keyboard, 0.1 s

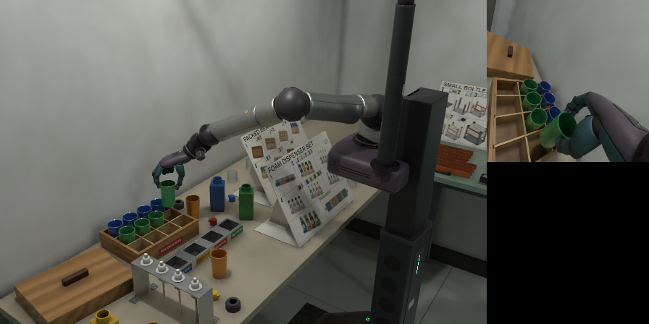R -267 844 1584, -21 98 -2, -97 -21 -8, 46, tips 15 14 125, 23 76 125, 6 76 126, -10 43 56, -22 42 51. Base. Camera 1026, 0 43 90, 100 0 0

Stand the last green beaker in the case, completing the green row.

> f10 w1 i1 x15
